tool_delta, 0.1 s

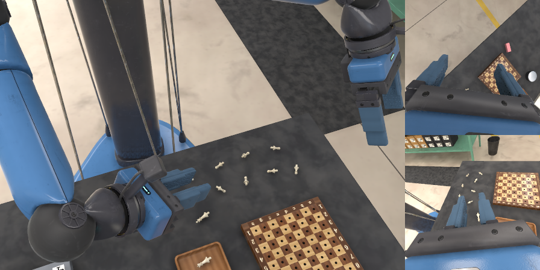R -11 553 324, 68 49 55, 63 0 -77, 27. L 296 501 416, 37 86 -37, -53 -13 -84, 94. Camera 696, 0 79 61, 100 0 0

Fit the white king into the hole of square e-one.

R478500512 L488497521
